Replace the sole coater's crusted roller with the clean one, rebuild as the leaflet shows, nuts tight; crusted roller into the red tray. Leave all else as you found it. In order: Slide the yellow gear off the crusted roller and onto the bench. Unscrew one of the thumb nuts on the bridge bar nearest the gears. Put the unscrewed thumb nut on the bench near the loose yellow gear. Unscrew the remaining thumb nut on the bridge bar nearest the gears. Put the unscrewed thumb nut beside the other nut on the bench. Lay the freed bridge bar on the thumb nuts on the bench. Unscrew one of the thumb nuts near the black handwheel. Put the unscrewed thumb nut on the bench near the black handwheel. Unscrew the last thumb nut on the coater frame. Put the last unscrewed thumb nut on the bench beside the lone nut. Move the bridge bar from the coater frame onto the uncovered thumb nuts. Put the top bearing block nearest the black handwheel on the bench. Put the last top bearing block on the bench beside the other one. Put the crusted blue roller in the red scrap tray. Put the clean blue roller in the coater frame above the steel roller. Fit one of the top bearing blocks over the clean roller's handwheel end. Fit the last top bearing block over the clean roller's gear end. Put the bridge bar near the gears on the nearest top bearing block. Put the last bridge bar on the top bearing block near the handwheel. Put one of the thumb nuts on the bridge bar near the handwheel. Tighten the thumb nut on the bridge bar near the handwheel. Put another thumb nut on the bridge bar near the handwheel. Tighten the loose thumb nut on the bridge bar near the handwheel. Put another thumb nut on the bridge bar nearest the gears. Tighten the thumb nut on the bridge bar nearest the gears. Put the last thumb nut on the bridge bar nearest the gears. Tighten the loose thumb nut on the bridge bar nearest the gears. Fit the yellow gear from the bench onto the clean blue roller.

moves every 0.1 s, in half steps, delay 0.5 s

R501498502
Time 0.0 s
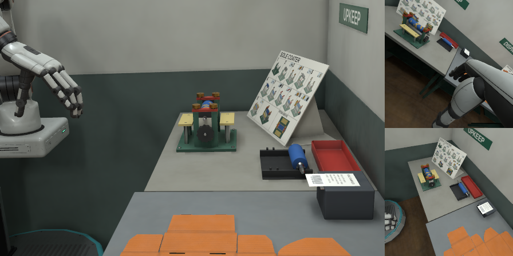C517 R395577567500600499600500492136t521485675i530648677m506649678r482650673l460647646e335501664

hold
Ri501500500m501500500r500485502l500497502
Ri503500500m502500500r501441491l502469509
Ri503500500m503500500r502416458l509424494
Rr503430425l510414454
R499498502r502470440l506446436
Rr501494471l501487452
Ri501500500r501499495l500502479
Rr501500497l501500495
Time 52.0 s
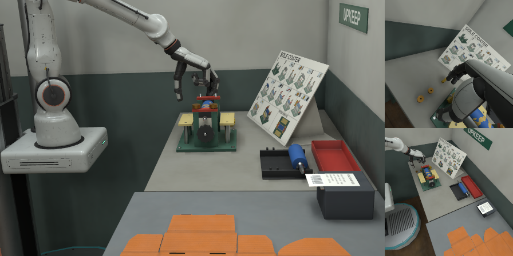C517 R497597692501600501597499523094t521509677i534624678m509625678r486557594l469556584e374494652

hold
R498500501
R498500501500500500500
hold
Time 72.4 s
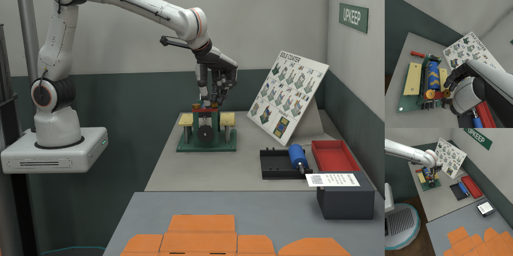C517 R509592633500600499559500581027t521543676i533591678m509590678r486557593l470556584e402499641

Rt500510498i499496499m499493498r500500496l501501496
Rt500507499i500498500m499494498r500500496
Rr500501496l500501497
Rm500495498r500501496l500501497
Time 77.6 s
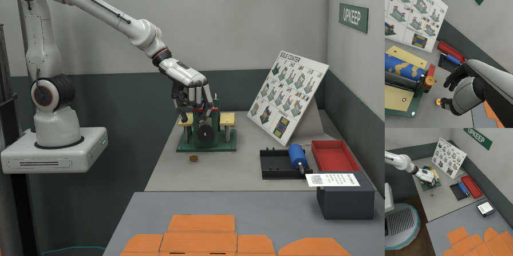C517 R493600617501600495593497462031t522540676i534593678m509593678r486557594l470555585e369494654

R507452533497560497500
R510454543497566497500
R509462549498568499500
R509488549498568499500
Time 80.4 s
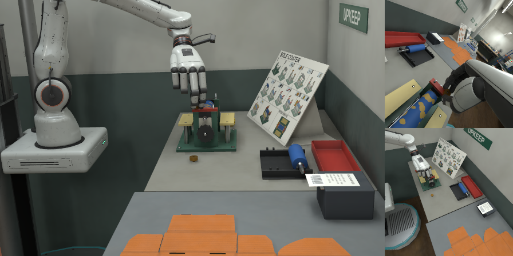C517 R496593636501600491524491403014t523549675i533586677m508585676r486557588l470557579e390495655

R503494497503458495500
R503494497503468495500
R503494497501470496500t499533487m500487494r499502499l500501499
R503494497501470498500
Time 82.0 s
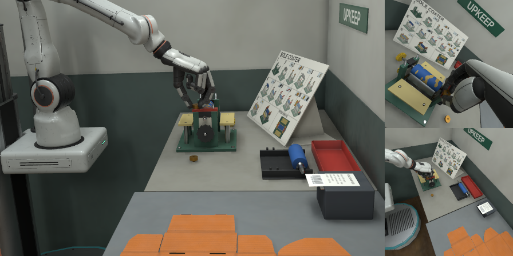C517 R495593635509600500600491503014t522548676i534583677m508584677r486561579l469560572e364495655

R503496503504436499500t498526491i498490497m500490496
R505496503504428499500t500509498i499497499m500496499
R505498503504428501500t500499500i500501500m500500499
R503498503504454501500t501499500m500501500
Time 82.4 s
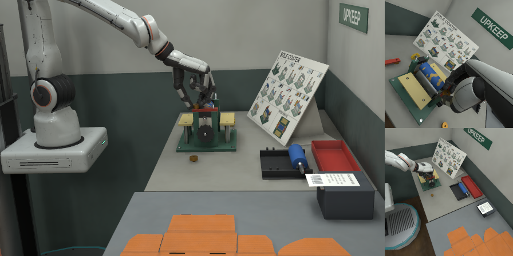C517 R495593635509600503595490530014t522548676i534583677m508584677r486561579l469560572e370494654

Rt500499500i500502500m500502500
Rt499500499i500503500m500503500
Rt499496499i500506500m500507500r500499502l500499502
Rt498494499i500506500m500507500
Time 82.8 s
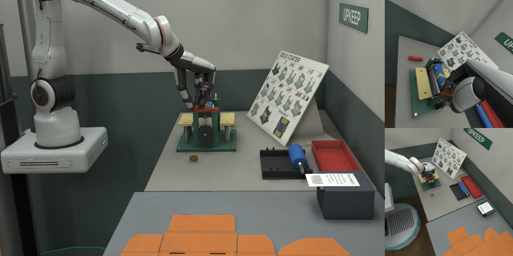C517 R496593635508599507569490572016t522547676i534584677m508584677r486561579l469560572e384495648

Ri500505501m500506501r500497508l501497507
R502498501499500502500t499498501i500503501r500498505l502496506
R522496504489500507500r500498509l501498507
R542496511482500511500i500501500r500499507l501499505
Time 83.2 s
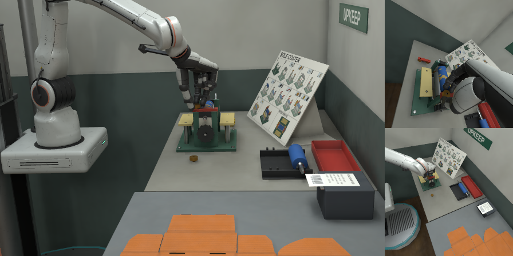C517 R496593635506599509558489580022t523543676i534587677m508587677r486561579l469560572e391496644

R544496523486500508500t500501500r500499506l500501504
R532496535l501500503
R508496544t501507499
R485496545t504508499
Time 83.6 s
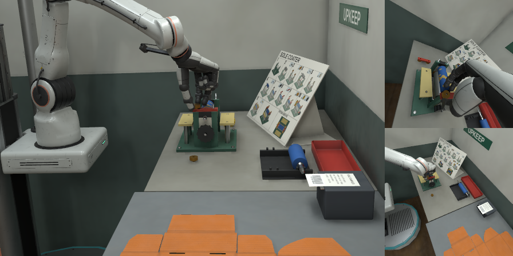C517 R497593635505600508559491580034t521538676i534593678m508593677r486558586l470555579e392496644

R463496533t507507499
R450498515t511504500
R451498488t511497501
R466500468t505494501
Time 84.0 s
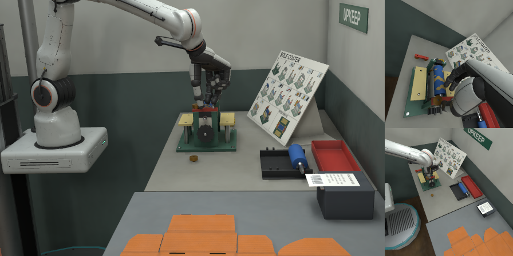C517 R505593640499600499559501581039t517534677i534594678m508594678r486557593l470556584e397497644

R491500459t501494501
R512500460t498494501
R530500471t496495501
R540500485t492497501
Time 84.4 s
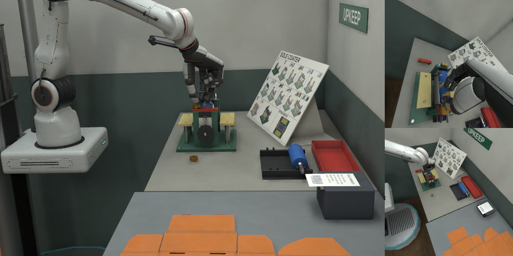C517 R498592645500600499559500581026t522547675i534594678m508594678r486557594l470555585e391496647

R538500510t491503500
R529498531t493506499
R507498542t497509498
R487498543t502510498
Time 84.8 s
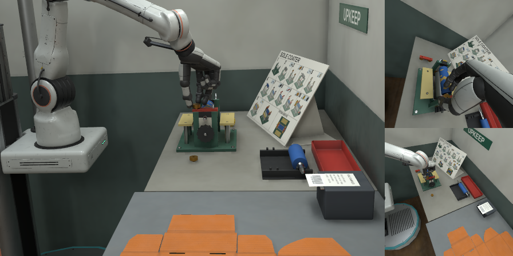C517 R497592637500600500559500581035t529537677i534594678m508594678r486557594l470555585e391496646

R465498532t506508499
R452498515t510505500
R452498490t513498502
R464498468t508494502
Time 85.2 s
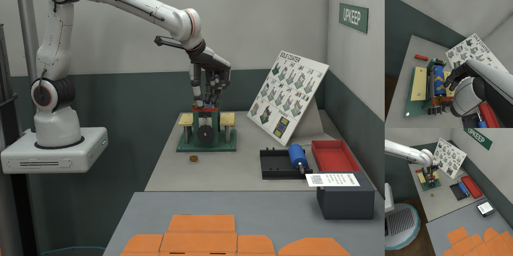C517 R505592640499600500559501581040t516533677i534594678m508594678r486557594l470555585e397497644

R489500458t504489503
R511500458t499490502
R529502469t495490502
R539502483t490493501
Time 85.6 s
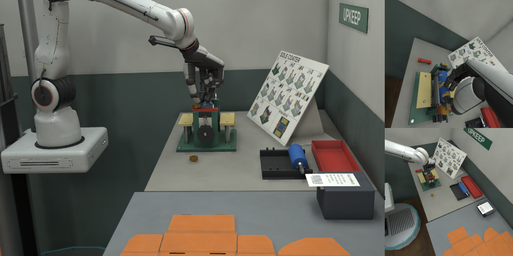C517 R498592645500600499559500581024t520548674i534594678m508594678r486557594l470555585e391496647

R540500510t490500500
R529498531t493505499
R507498542t496508499
R487498543t501509498
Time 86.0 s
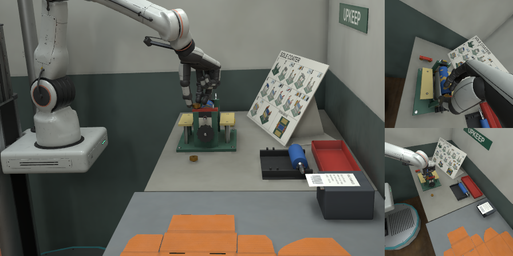C517 R497592637500600500559500581034t531538677i534594678m508594678r486557594l470555585e391496646

R466496534t505509499
R451498517t510506499
R450496493t515500501
R462498467t512493502
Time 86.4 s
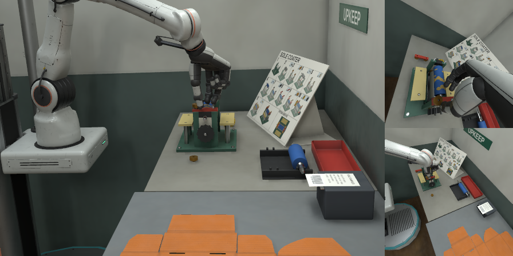C517 R505592640499600500559501581042t516531678i534594678m508594678r486557594l470555585e397497644

R488502456t506489503
R507502459t502489503
R505500465t497490502
R495500474t493493501
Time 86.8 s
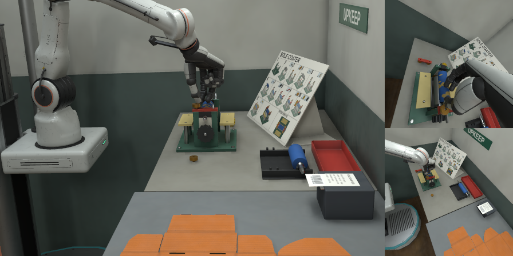C517 R498592645500600500558500581024t518549674i534594678m508594678r486557594l470555585e392496647

R492498488t494498500
R495498495t496502500
Rt497504499
hold
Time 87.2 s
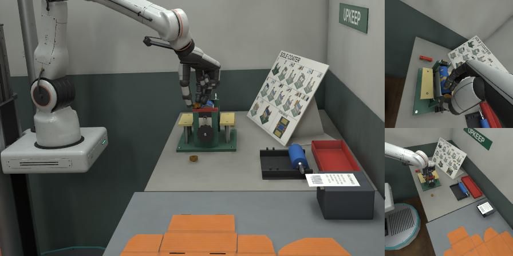C517 R496592637500600500559500581034t530539677i534594678m508594678r486557594l470555585e390496646

R502500501
R522498504
R542498509
R543500522
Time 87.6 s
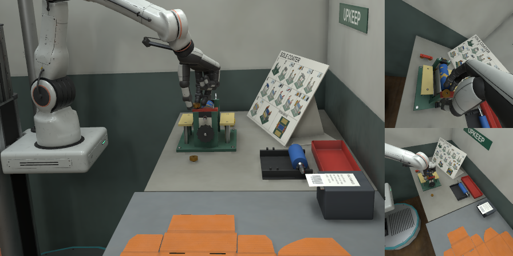C517 R496592635500600500559500581036t522536677i534594678m508594678r486557594l470555585e391496645

R530500535t501502500
R508498544t502505500
R485498543
R463498533t507506500
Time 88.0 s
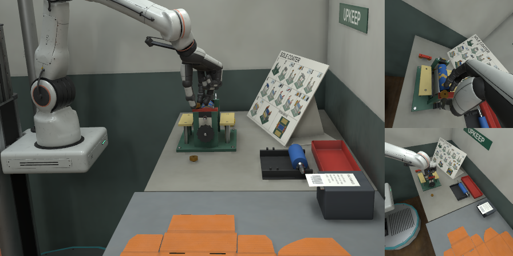C517 R499592635500600500559500581035t521537676i534594678m508594678r486557594l470555585e393496645

R450498515t511502501
R451498488t513496502
R466500468t507493501
R491500459t501494501
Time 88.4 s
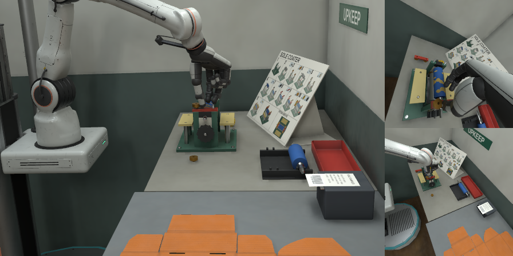C517 R505592642500600499559501581035t515537676i534594678m508594678r486557594l470555585e397497644

R512498460t498495500
R528500472t496497500
R538500486t492498500
R538498510t492503500
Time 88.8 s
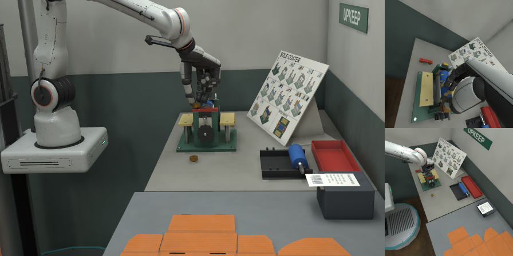C517 R496592643501600500559500581029t526543676i534594678m508594678r486557594l470555585e389495647

R529498531t493507499
R508500544t499508499
R485498543t502506499
R464498528t504503500
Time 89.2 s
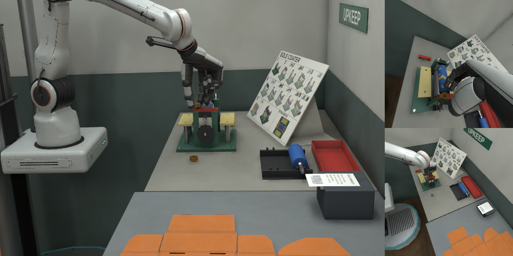C517 R499592636500600500559500581039t527533677i534594678m508594678r486557594l470555585e393496645

R451498511t507499501
R457498485t504496501
R468500467t502493501
R491500459t499494501
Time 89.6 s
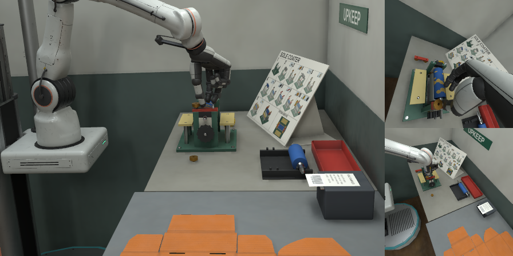C517 R504592642499600499559501581032t515540676i534594678m508594678r486557594l470555585e397497645

R509500458t498494501
R506500467t497498500
R494500477t497501500
Rt498502499
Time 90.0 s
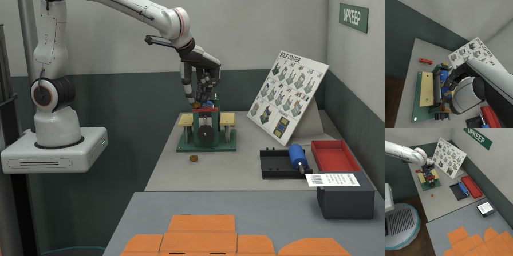C517 R496592643500600500559500581029t524543676i534594678m508594678r486557594l470555585e389495647

R495498495t499502500
hold
Rt500506500i500494500m501495500
R498500501t500511500i500489500m501490500
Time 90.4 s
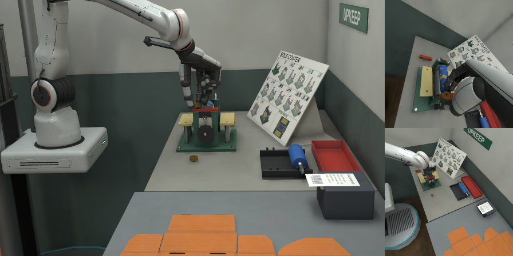C517 R496592636500600500559500581036t522537677i534594678m508594678r486557594l470555585e391496645

Rt500502500i500498500m501500500
Rt501506498i499498499m500498499r500500499l500500499
Rt501511497i499497498m499497498r500500496l500500496
Rt502516496i499492498m499492498l501500496
Rr500500496l501501496
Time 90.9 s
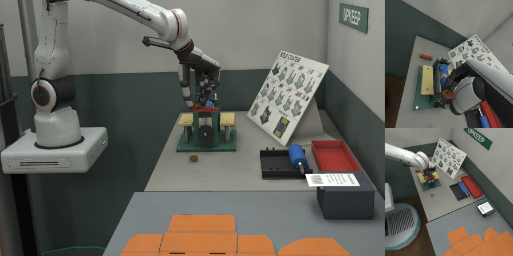C517 R496592635500600500559500581028t521541677i534591678m509591678r486557594l470555585e391496645

Rt501513496r500500496l501501496
Rr500500496
Rr500501496l500501497
Rr499501496l500501497
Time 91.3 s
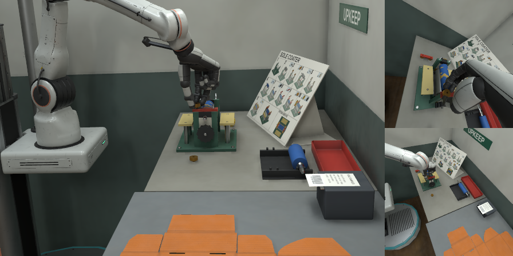C517 R496592635500600500559500581019t521547676i534587677m509587677r486557591l470555582e391496645

hold
Rr499501496l500501497
R498492501
R498482501
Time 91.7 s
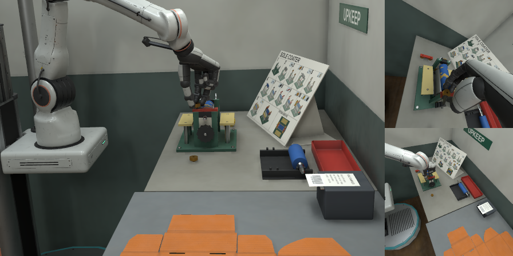C517 R496592635500600500559500581018t522547676i534586678m509587677r486557586l470556578e391496645

R491476490500502500500r500502499l500501499
R480474472500506500500
R464492452500512500500
R448528431500518500500r500502499
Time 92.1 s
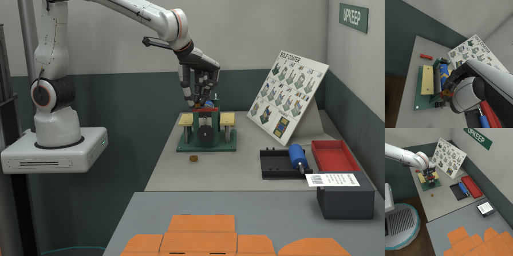C517 R496592635500600500559500581018t522547676i534586678m509587677r486558582l469558574e391496645

R442562422500520500500
R445588428500522500500
R458602443500522500500
R466614457499522502500
